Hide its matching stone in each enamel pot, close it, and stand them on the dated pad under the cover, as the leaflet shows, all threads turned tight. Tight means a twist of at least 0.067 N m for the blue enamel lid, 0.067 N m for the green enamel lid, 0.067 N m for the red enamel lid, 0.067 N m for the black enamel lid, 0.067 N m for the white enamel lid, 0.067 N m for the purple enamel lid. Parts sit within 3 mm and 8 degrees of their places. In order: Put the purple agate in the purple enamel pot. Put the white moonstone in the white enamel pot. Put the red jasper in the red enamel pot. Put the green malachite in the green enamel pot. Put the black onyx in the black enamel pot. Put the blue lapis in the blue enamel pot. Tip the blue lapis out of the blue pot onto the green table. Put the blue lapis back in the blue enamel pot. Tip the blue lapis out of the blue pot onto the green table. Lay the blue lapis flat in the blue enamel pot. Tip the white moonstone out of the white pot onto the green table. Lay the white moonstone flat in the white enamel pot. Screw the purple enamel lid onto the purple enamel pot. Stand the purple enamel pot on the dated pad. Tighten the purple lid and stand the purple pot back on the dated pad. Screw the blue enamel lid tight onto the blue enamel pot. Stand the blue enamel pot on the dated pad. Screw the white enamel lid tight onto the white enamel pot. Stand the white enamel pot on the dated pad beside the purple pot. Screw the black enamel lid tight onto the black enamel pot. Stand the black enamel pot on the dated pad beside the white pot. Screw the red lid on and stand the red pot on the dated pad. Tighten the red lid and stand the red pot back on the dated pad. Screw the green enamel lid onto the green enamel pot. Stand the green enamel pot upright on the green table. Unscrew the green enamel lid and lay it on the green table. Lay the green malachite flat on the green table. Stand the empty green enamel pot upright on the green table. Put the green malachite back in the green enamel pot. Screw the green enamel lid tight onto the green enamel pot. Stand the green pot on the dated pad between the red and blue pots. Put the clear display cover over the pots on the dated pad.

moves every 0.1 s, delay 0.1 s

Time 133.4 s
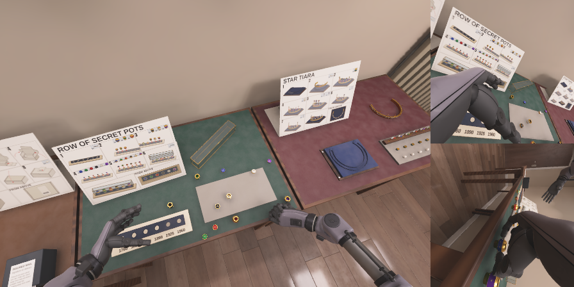C560 R565714296476562575405500470018t515523609i523570610m505544574r489540566l473538559e617631208 L443658270583543535548477415096t515512623i526395624m505394625r484394622l460398603e432641151 E483560

Ri500494500
Rt500497499i500498499
Rt501497498i500494497m500500499r500500499
Rt501502497i499492495m500500497r500500497l500500497
Rt501507497i499492496
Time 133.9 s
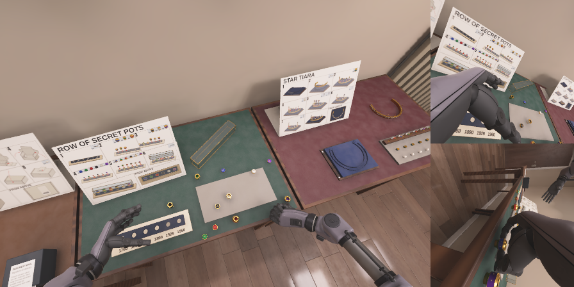C560 R565714296476562575405500470011t515527608i522563609m505544574r489540566l473538559e617631208 L443658270583543535548477415096t515512623i526395624m505394625r484394622l460398603e432641151 E483560

Rt501508497m500500497r500500497
Rt501510497i499491497m500500497r500500497l500500498
Rm500500497l500500498
Rt502509498m500500497r500500497l500500498
Rm500500497l500501498
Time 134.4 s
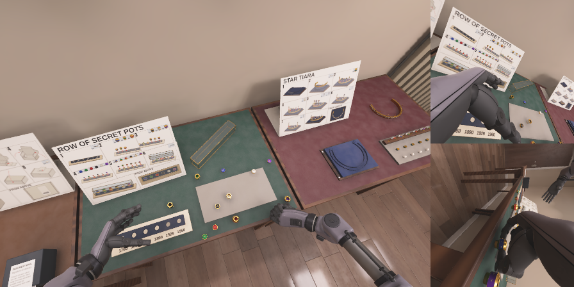C560 R565714296476562575405500470009t514528607i522561609m505544569r489540561l473538555e617631208 L443658270583543535548477415096t515512623i526395624m505394625r484394622l460398603e432641151 E483560

R500498500t503510497m500500497r500501497l500501498
R500495500
R500490500i499490495m500500497r500501498l500501498
R500486500
R500482500
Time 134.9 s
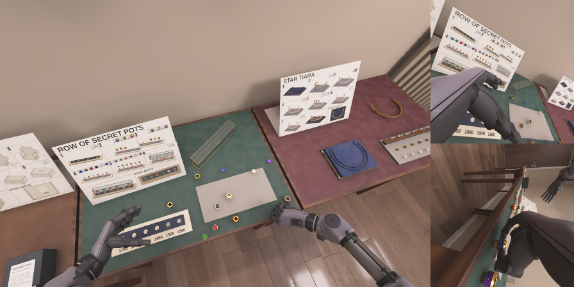C560 R565712296476562575405500470009t515529608i522561610m505544565r488541557l473539552e619630208 L443658270583543535548477415096t515512623i526395624m505394625r484394622l460398603e432641151 E483560

R500480500m500501499r500502499l500501499
R502483506497503501500
R505490515492509503500
R506496524488515504500
R506498528485518505500
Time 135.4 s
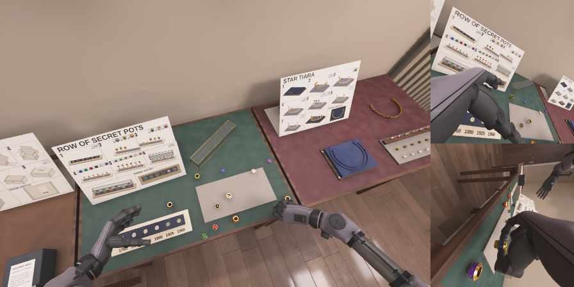C560 R566704299479565573403498475009t515529608i522561610m505545562r488543556l472540550e624625209 L443658270583543535548477415096t515512623i526395624m505394625r484394622l460398603e432641151 E483560

R504498529484520506500
R503498530483522507500
R501498531483523508500
R498499532482525509500
R494499533481526510500
